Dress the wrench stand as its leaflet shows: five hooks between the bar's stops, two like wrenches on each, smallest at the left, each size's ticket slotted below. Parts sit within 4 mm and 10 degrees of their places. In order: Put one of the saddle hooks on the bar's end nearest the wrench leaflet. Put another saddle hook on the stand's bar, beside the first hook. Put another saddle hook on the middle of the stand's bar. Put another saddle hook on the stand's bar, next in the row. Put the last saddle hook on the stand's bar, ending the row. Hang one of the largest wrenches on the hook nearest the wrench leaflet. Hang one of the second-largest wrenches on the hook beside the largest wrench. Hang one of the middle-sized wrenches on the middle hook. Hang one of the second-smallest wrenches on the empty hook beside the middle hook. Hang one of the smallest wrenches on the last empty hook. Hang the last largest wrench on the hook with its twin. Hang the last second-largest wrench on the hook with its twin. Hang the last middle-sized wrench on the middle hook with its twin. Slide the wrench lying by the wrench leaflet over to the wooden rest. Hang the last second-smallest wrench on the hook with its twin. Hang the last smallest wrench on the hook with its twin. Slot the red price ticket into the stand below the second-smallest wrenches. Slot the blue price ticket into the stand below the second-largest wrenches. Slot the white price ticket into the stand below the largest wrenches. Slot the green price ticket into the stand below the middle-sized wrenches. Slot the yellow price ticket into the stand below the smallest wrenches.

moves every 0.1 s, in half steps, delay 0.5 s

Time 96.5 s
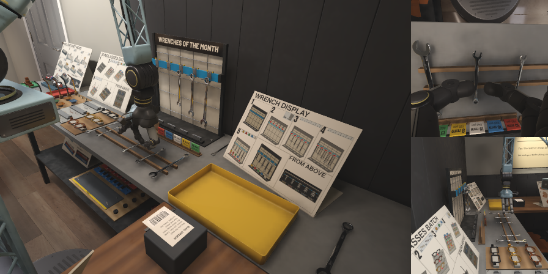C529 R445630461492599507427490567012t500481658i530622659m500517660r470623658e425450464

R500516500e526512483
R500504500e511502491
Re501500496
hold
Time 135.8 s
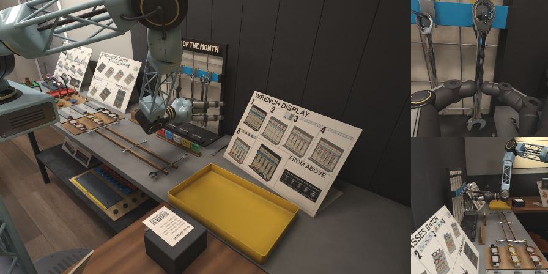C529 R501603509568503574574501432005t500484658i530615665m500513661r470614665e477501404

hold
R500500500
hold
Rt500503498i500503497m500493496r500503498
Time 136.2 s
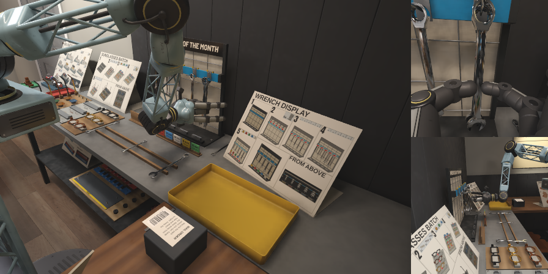C529 R502604510568503574574501432005t500484658i530615665m500513661r470614665e477503404

Rt500500499i500501500m500499500r500501500
Rt500499500i500499501m500501500r500499500
Rt500499500r500498501
Rt500498500m500502500
Rt500496500i500503497m500505499r500504497
Rt500495500i500507495m500506499r500506496
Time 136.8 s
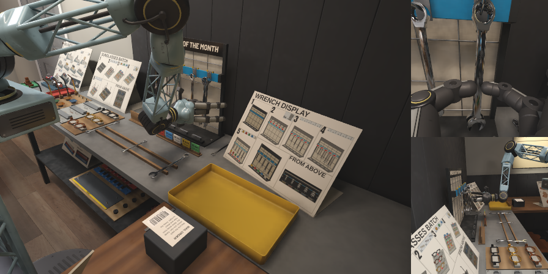C529 R502604510568503574574501432005t500484658i530616663m500513661r470616664e477503404

Ri500508494r500506496
Rt500498500i500506495r500505496
Ri500503497r500504497
Ri500502498r500504497
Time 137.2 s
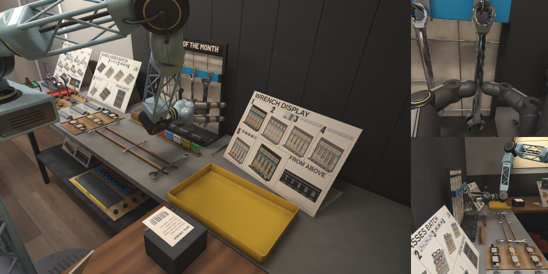C529 R502604510568503574574501432008t500482658i530614665m500514661r470614664e477503404

hold
R491500489
R474500469
R462498450492496497500
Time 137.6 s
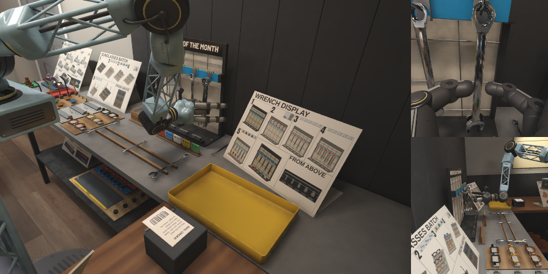C529 R502604510568503574574501432017t500479657i530623659m500519660r470621659e477503404

R461496442479490491500
R465492448466484486500
R473492457456480483500
R479490462451478482500
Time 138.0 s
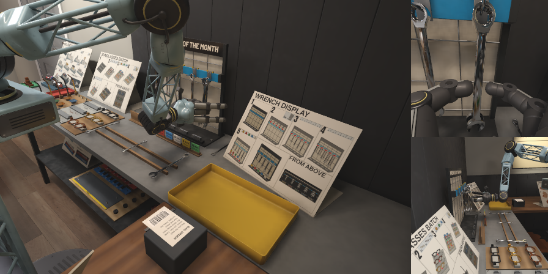C529 R500604509568503574574501432018t500478657i530624657m500519660r470625657e477503403

R481492464449478482500
R483490464449478482500
R482490466449478482500
R482490466449478482500
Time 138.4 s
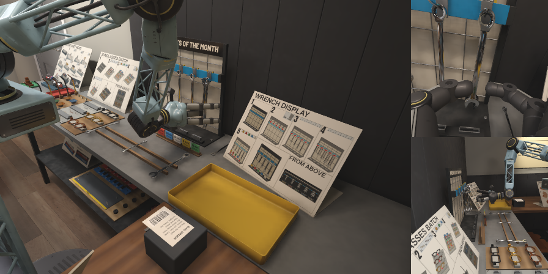C529 R492604497562512577578484439018t500478657i530624657m500519660r470625657e471488402

R482490466449478482500
R481492464449478482500
R479494464449476482500
R479498464449472482500
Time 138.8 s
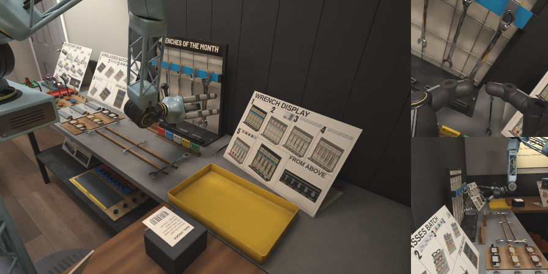C529 R488603490553532578582456463018t500478657i530624657m500519660r470625657e459466408

R481502462451468480500
R481508462453462482500
R483512462456456483500
R483516460460452485500i500501500
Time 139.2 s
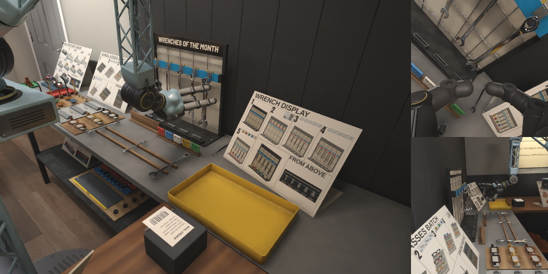C529 R484602482547553571578437496018t500478657i530624657m500520660r470625657e445450415

R485522460466450488500
R485526462469448490500
R487530463471446492500
R488530465473444493500
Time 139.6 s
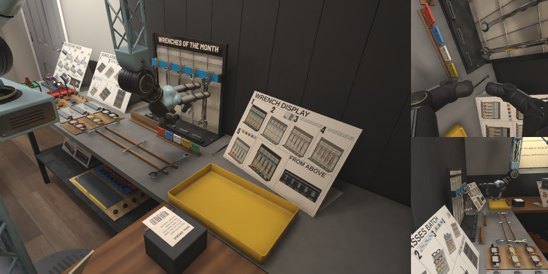C529 R479603474538569561564432536018t500478657i530624657m500520660r470625657e435441420

R488530465475444495500
R488530465475444495500
R486530467473446495500
R486530467473446493500
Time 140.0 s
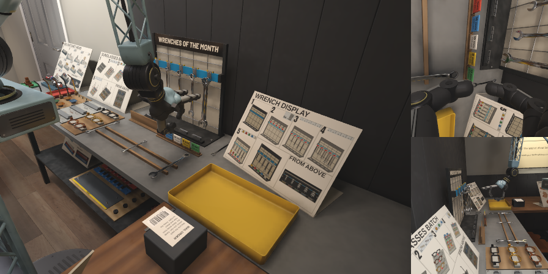C529 R475608466524580555537440571018t500478657i530625657m500520660r470625657e434440418

R486530467473444493500
R484530468473444495500
R484532470473446495500
R484532470473446493500
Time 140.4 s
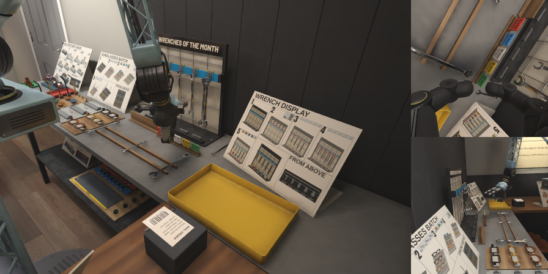C529 R472614458508589546501454589018t500478657i530625657m500520660r470625657e436442419

R482532468473446493500
R482528470475448493500
R485524476477456495500
R490518481483470496500
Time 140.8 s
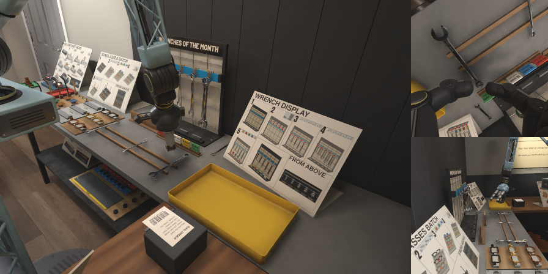C529 R469621450497596529462472588018t500478657i530625657m500520660r470625657e437445429

R493510493492486499500
hold
hold
hold
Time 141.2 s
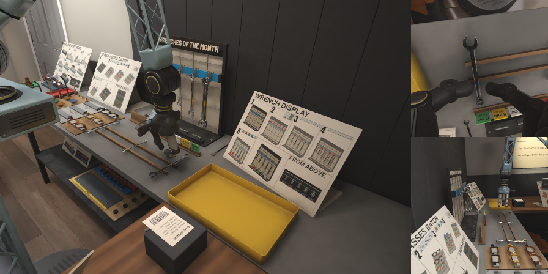C529 R466627443495599511430489571018t500478657i530625657m500520660r470625657e437448441

hold
R512522515t500501500m500499500e521520503
R524546531502500504500t500502500i500499501m500497499r500499501
R529560537t500501501i500499500m500499500r500499500
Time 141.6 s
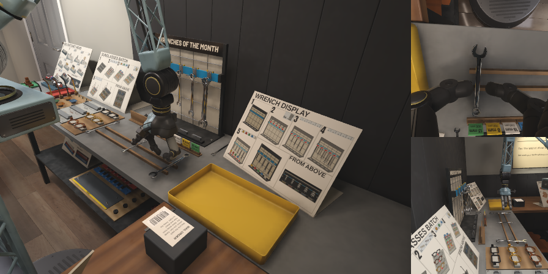C529 R465629442495600505424493564018t500478657i530625657m500520660r470625657e436449444

R524558531502502504500i500500499r500500499
R512550519i500501499r500501499
R505540505502500500500
R502522500
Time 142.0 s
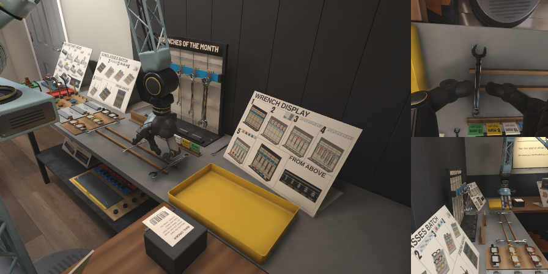C529 R466631444495600505424493564017t500479657i530625657m500519660r470625657e440453446

hold
Rt500500499
hold
Rt500502500m500498500
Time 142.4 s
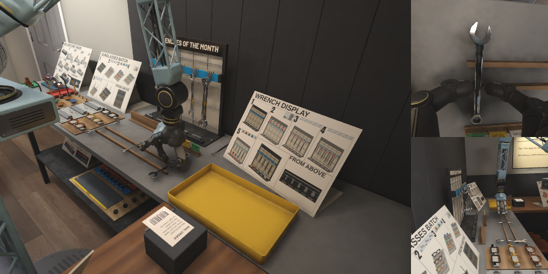C529 R470643449492599506424490565015t500479658i530625656m500518660r470625656e448463448

Rt500505500m500495500
hold
Rt500504500m500495500
Rt500504500m500495500
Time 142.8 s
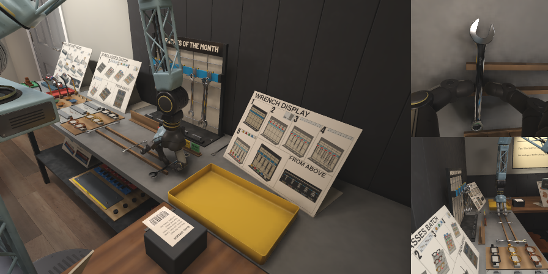C529 R470645449492599506424490564015t500479658i530625657m500518660r470625657e449464447

Rt500500499i500499501m500498498r500499501
Rt500501498i500495504m500495497r500495504
Ri500493506r500493506
Rt500503498i500492506m500495498r500492506
